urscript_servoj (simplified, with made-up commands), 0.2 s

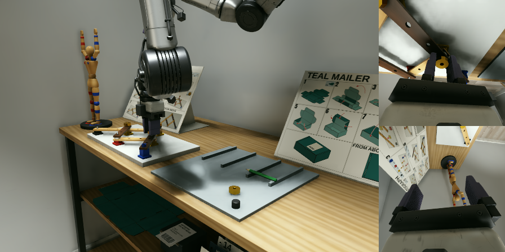R joints 54 -17 -57 73 39 -90 10, 494 237 396, 15 35 -93, -85 53 6, 94. L joints -18 -10 11 107 -6 -88 113, 270 246 69, 0 0 -100, -81 -59 1, 26. Torso joints 542. Camera -702 146 336, 97 -3 -25, -3 -100 -1
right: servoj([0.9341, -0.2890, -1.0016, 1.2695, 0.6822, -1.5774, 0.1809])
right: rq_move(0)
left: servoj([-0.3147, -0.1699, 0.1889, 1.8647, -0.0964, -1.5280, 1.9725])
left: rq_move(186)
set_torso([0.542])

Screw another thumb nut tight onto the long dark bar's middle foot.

right: servoj([0.9348, -0.2907, -1.0014, 1.2678, 0.6822, -1.5771, 0.1814])
left: servoj([-0.3250, -0.1001, 0.1278, 1.8595, -0.0511, -1.5300, 1.8758])
left: rq_move(254)
